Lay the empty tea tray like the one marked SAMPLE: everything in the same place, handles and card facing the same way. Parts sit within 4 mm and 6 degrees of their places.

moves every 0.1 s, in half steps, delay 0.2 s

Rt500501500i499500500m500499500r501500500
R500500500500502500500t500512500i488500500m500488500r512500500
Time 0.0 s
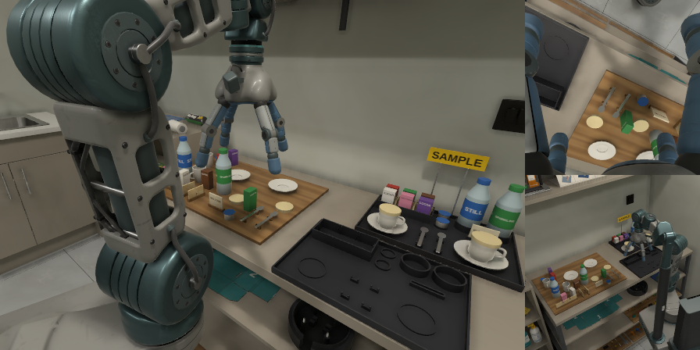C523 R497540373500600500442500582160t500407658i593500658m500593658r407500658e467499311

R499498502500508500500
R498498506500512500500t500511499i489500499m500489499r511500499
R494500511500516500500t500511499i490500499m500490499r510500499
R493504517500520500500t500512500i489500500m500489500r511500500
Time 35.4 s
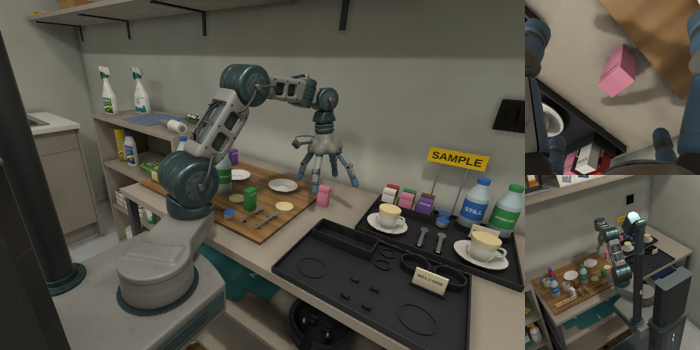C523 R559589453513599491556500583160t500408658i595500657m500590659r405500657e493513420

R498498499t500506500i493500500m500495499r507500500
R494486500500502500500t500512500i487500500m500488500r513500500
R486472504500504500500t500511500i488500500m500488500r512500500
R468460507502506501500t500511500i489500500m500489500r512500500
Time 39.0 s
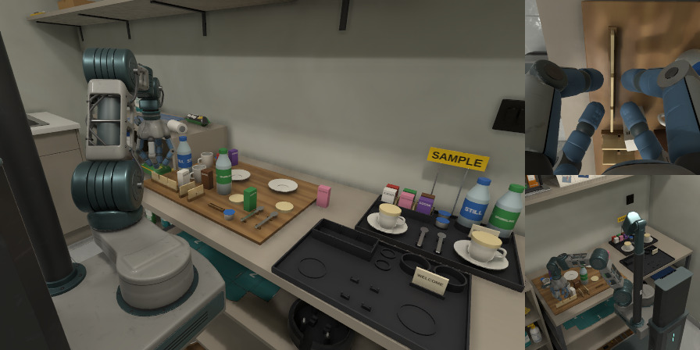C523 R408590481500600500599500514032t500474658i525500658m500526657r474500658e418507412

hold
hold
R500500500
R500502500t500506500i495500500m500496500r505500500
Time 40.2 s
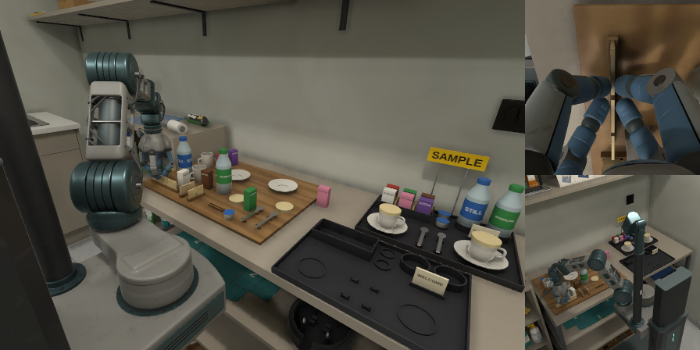C523 R408601481500600500599500514012t500487658i515500658m500518657r484500658e417509414

Rm500495500r506500500
Rt500505498i493500497m500497498r503500498
Rt500508497i488500495m500493496r507500495
Rt500509496i486500494m500490494r510500493
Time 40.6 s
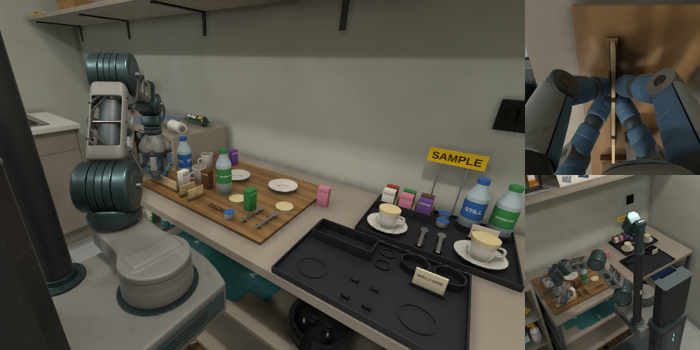C523 R408601481500600500599500513009t500487658i515500658m500515658r487500659e417509414

hold
hold
R500496500
R500486500
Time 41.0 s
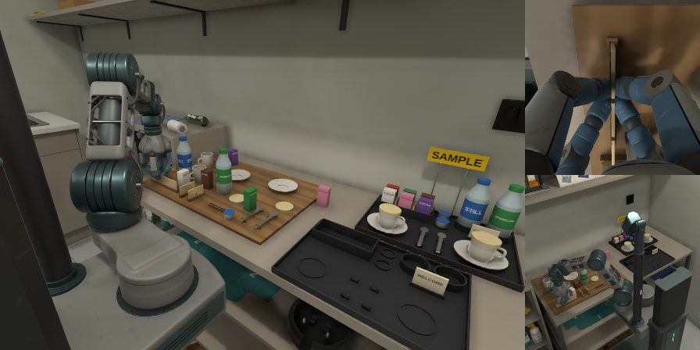C523 R408601481500600500599500514007t500488657i513500658m500514657r488500657e417509414

R501474498
R503464499
R503460497
R513458485
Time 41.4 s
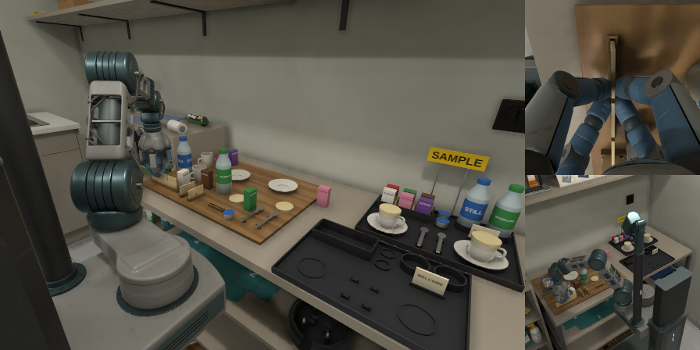C523 R408596481500600501599500513007t500488657i513500658m500514657r488500657e417508413

R527460467
R544464447
R555468433
R566472424
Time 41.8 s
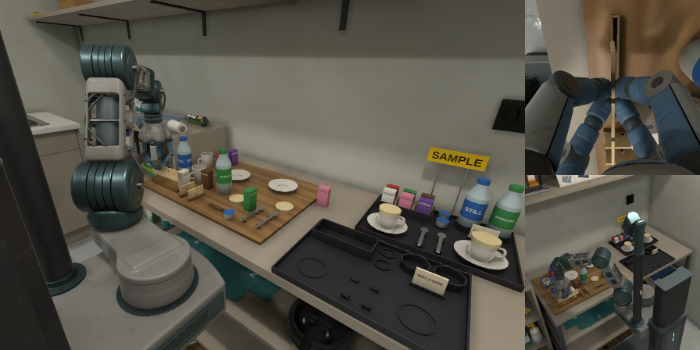C523 R413588475500600501599500514007t500488657i513500658m500514657r488500657e420504405

R572476420e510482423
R575480421e506488428
R577484422e504490434
R580486425
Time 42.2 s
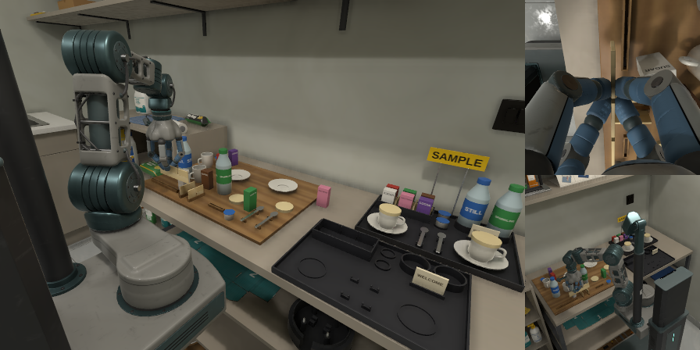C523 R428583458500600501599500514007t500488657i513500658m500514657r488500657e422499388

R584488426
R586490429
R587492431
R588492434
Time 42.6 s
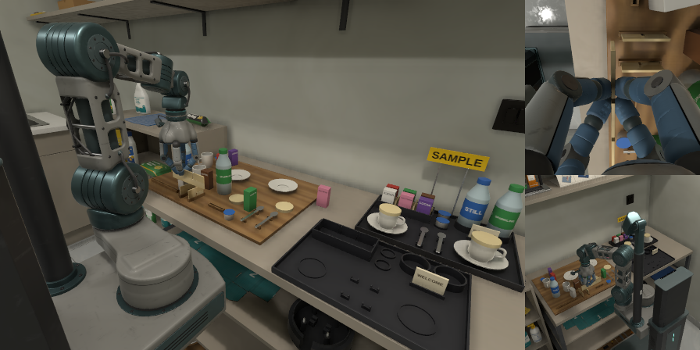C523 R445580443500600501599500514007t500488657i513500658m500514657r488500657e422499375

R592494435496500499500t500507497i488499494m501491495r510499495
R595496440i488499494m501491495r510499495
R596498442i488499494m501491495r510499495
R597498445i488499494m501491495r510499494
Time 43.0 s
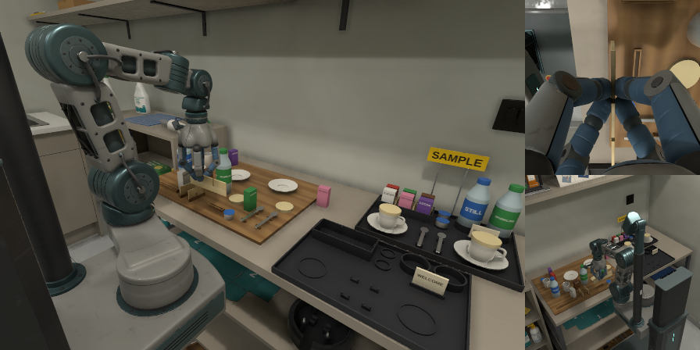C523 R464579429500600501599500514006t500488657i513500658m500514657r488500657e420500373

R600498448i488499494m501491495r510499494
R603500453i488499494m501491495r510499494
R604502455i488498495m501491496r510499495
R604504457i488498494m501491496r510498495
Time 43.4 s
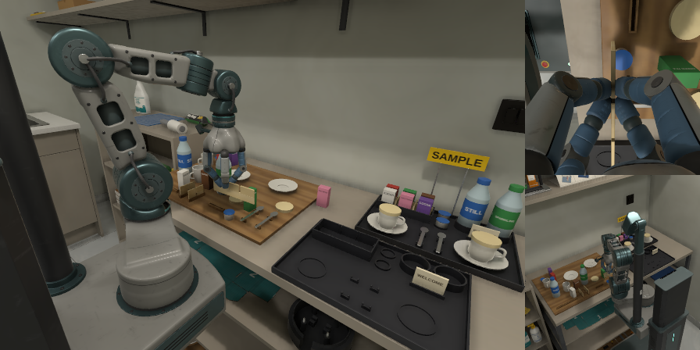C523 R485579418500600500599500514006t500488658i513500658m500514657r488500657e424500382

R604504462i488498494m501491496r510498495
R605506466i488498494m501491495r510498495
R606506471i488498494m501491495r510498495
R607508473i488498494m501491495r510498495
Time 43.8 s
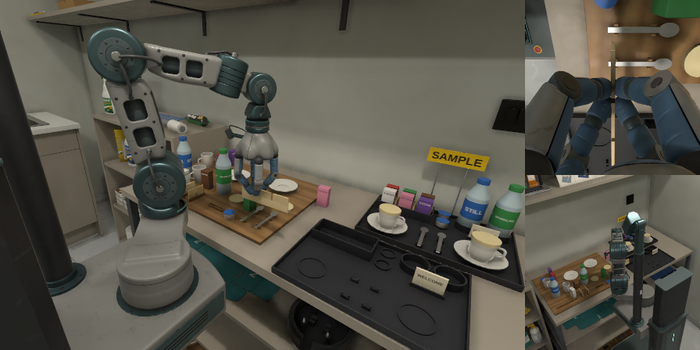C523 R507579410499600500599501514006t500488658i513500658m500514657r488500657e439499390

R608512478500498500500i488498494m501491496r510498495
R609516482i488498494m501491496r510498495
R607518486501500498500i488498494m501491496r510498495
R604520489i488498494m501491495r510498495e596518509
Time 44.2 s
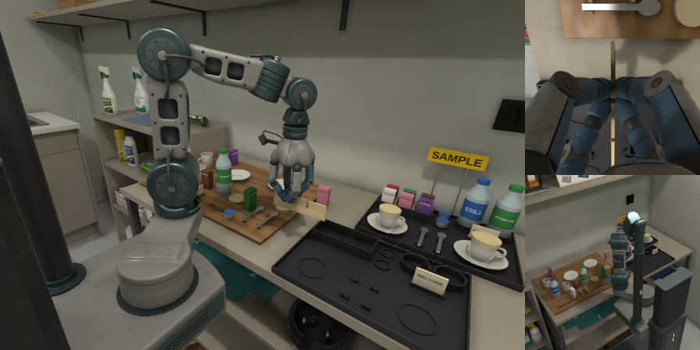C523 R530582405499600500599501515006t500488658i513500658m500514657r488500657e461499394

R601524492i488498494m501491495r510498495
R585530497i488498494m501491495r510498495
R570532499i488498494m501492496r510498495
R544532499i488498494m501492496r510498495
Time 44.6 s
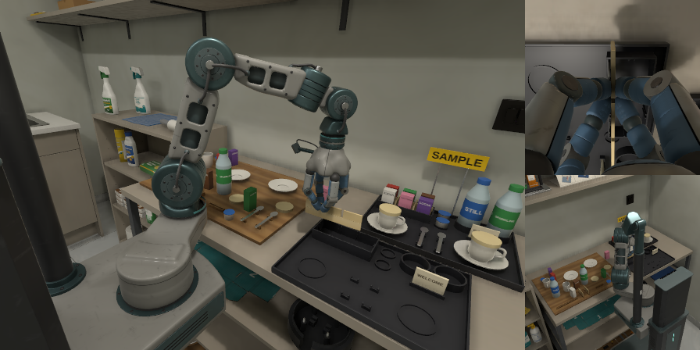C523 R551587403499600500599501514006t500488658i513500658m500514657r488500657e482503396

R525528502i488498494m501492496r510498495
R510518503i488498494m501492496r510498495
Ri488498494m501492496r510498495
Ri488498494m501492496r510498495
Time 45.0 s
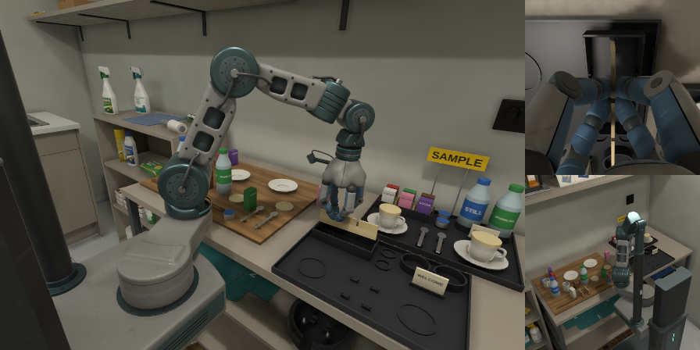C523 R557593403499600500599501514006t500488658i513500658m500514657r488500657e489505396

Ri488498494m501492496r510498495
R500502500i488498494m501492496r510498495
R501510498i488498494m501492496r510498495
R499520497i488498494m501492496r510498495
R499522497i488498494m501492496r510498495
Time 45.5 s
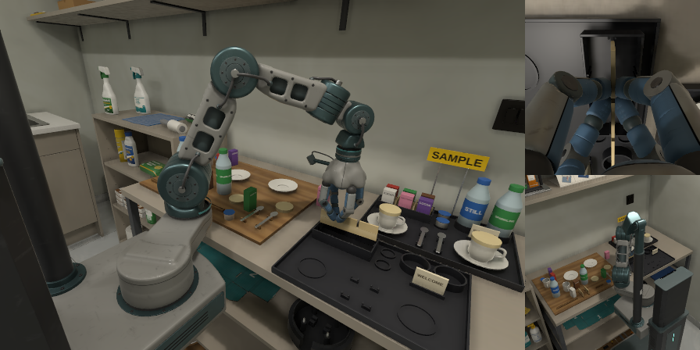C523 R557593403500600500599500514006t500488658i513500658m500514657r488500657e489505396

R500518500499500497500i488498494m501492496r510498495
R499510502i488498494m501492496r510498495
Ri488498494m501492496r510498495
Ri488498494m501492496r510498495
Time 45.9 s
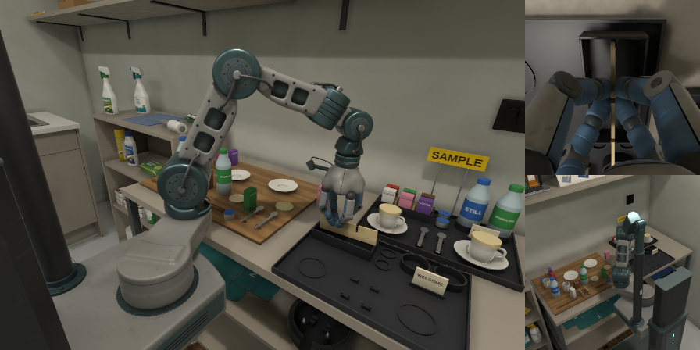C523 R557597403501600499599499514006t500488658i513500658m500514657r488500657e490506396

Ri488498494m501492496r510498495
R500500500i488497494m501492496r510498495
R500494500i488497494m501492496r510497495
R500488500i488497494m501492496r510497495
R500486500501500503500i488497494m501492496r510497495
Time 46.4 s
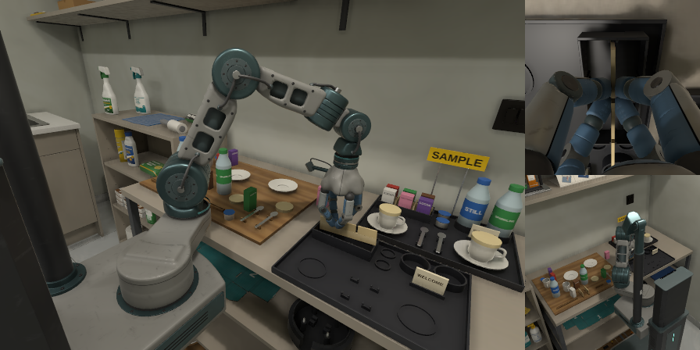C523 R557597403501600499599499514006t500488658i513500658m500514657r488500657e490506396

R502486501i488497494m501492496r510497495
R503492499i488497494m501492496r510497495
Ri488497494m501492496r510497495
Ri488497494m501493496r510497495
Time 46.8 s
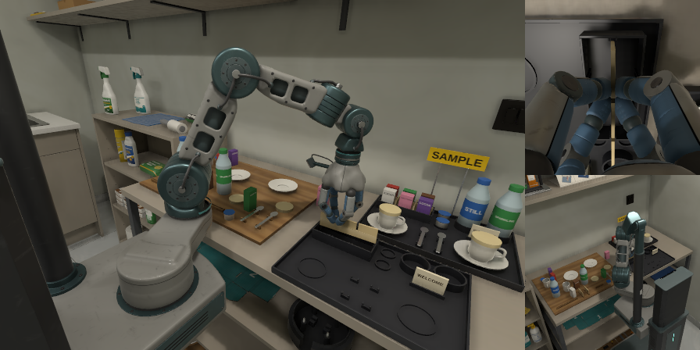C523 R557595403500600500599500514006t500488658i513500658m500514657r488500657e490505396

Ri488497494m501493496r510497495
Ri488497494m501492496r510497495
R500504500i488497493m501492496r510497494
R500510500i488497493m501492496r510497494
R500514500i488497493m501493496r510497494
R500516500i488497494m501493496r509497495
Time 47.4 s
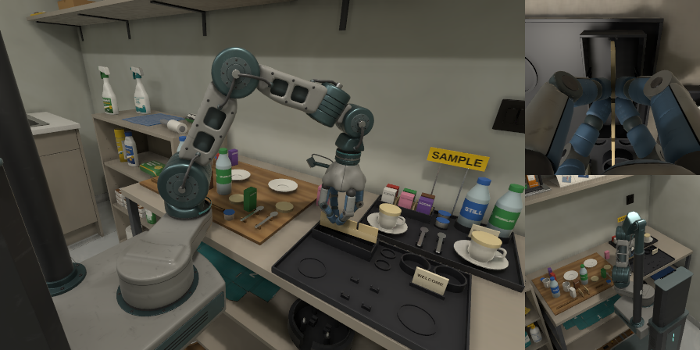C523 R557595403500600500599500514007t500488658i513500658m500514657r488500657e490506396

R500510500501500498500i488497494m501493496r509497495
Ri488497494m501493497r509497495
Ri487497494m501493497r509497496
Ri487497494m501493497r509497496
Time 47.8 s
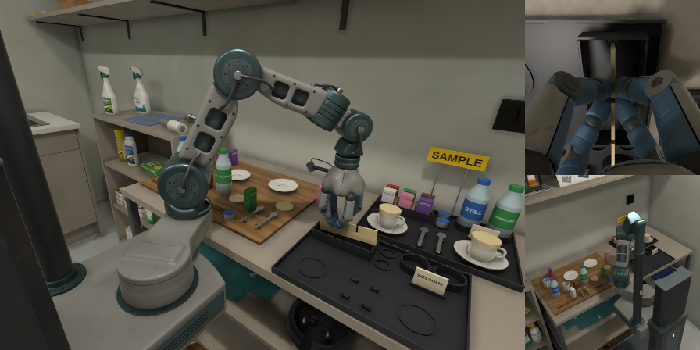C523 R557598403501600500599499514006t500488658i513500658m500514656r488500657e490506396

R499502502i487497493m501493496r509497495
R500508500i487497493m501493497r509497495
R500516500i487497493m501493497r509497495
R500522500i487497493m501493497r509497495
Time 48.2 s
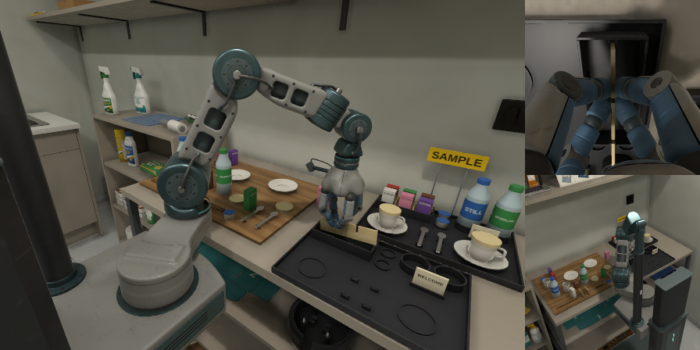C523 R557598403501600500599499514006t500488658i513500658m500514656r488500657e490506396

R500522500i487497493m501493497r509497495
R500522500i488497493m501494497r509497495
R500528500i488497494m501494497r509497496
R500522500499500502500i488497494m501494497r509497496
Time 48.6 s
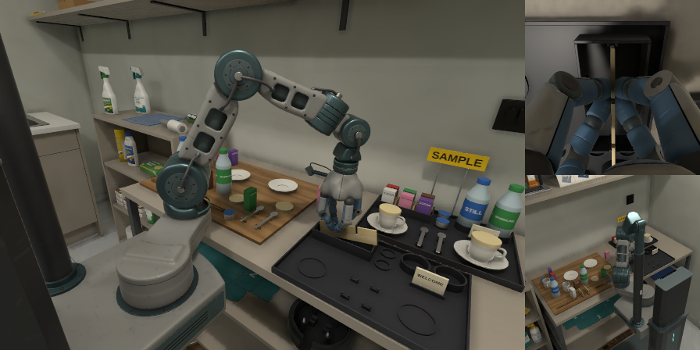C523 R557602403501600500599499514006t500488658i513500657m500514656r488500656e492507396

Ri488497494m501494497r509497496
Ri488497494m501494497r509497495
Ri488497493m501494497r509497495
Ri488497493m501494497r509497495
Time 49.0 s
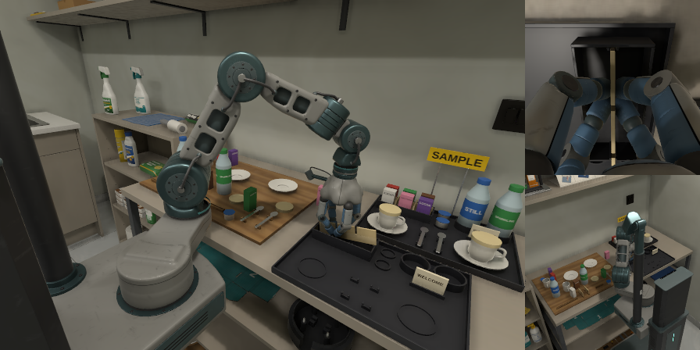C523 R557604403500600500599500514007t500488658i513500657m500514656r488500657e492507396

R500498500i488497494m501494497r509497495
R500494500501500503500i488497494m501494497r509497495
R499490502505500506500i488497494m501494497r509497495
R499488502506500508500i488497494m501494497r509497495
R500488500508500509500i488497494m501494497r509497495
R500488500509500511500i488497494m501494497r509497495
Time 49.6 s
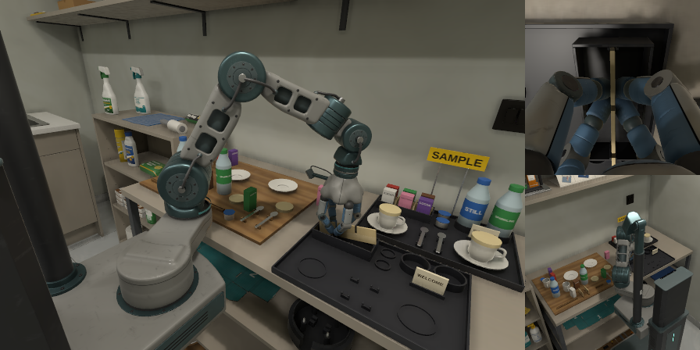C523 R557603403498600502599502514007t500488658i513500657m500514656r488500657e494507395

R501488498509500511500i488496494m501494497r509496495
R501490498507500511500i488496494m501494497r509496495
R501494498i488496494m501494497r509496495
Ri488496494m501494497r509496495
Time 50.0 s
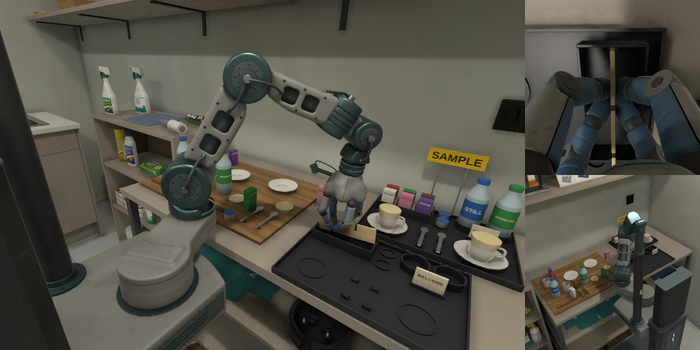C523 R557600403490599507599509514007t500488658i513500657m500514656r488500657e497508393

Ri488496494m501494497r509496495
Rt500508496i488496494m501494497r509496495
Ri488496494m501494497r509496495
R500500500502500501500i488496494m501494497r509496495
R500502500503500503500i488496494m501494497r509496495
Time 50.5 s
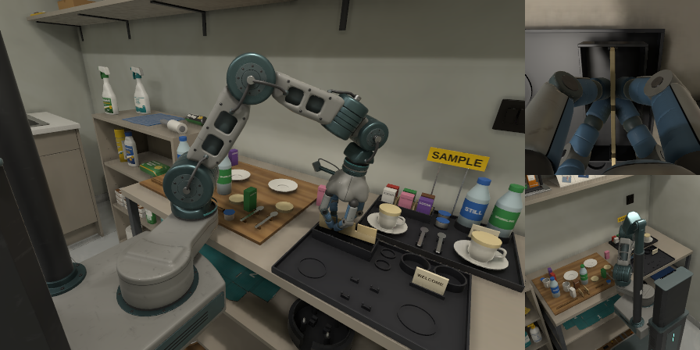C523 R557600403488599508598510515007t500488658i513500657m500514656r488500657e498508393

R501504498503500505500i488496494m501494497r509496495
R503502499503500505500i488496494m501494497r509496495
R503502499503500503500i488496494m501494497r509496495
R501504498503500503500i488496494m501494497r509496495
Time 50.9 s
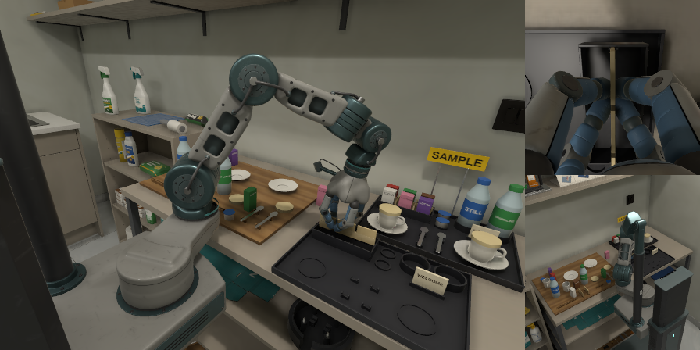C523 R557600403486598510598513515007t500488658i513500657m500514656r488500657e500508391

Ri488496494m501494497r509496495
Ri488496494m501494497r509496495
R499500502i488496494m501494497r509496495
Ri488496494m501494497r509496495
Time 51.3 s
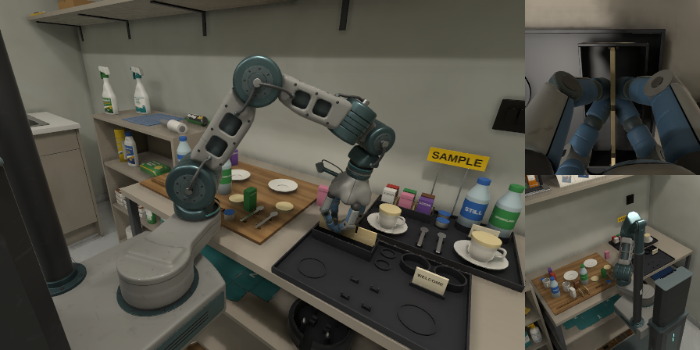C523 R557601403484598512598514515007t500488658i513500657m500514656r488500657e501509391

Ri488496494m501494497r509496495
R500504500i488496494m501494497r509496495
R500510500i488496494m501494498r509496496
R500514500i488496494m502494498r509496496
R500516500i488496494m502494497r509496495
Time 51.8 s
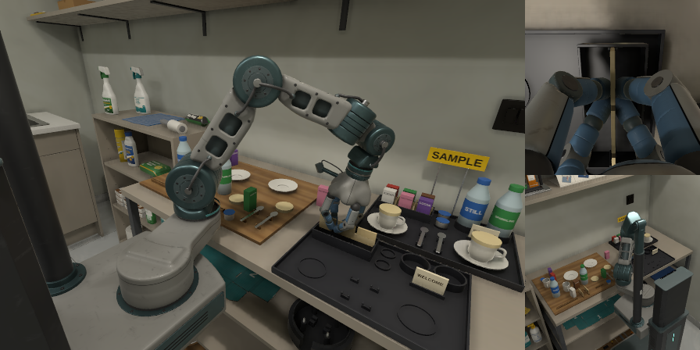C523 R557602403484598512598514515007t500488658i513500657m500514657r488500657e502509391

R500518500i488496494m502494497r509496495
R500516500i488496494m502494497r509496495
R500512500i488496494m502494497r509496495
R500508500i488496494m502494497r509496495
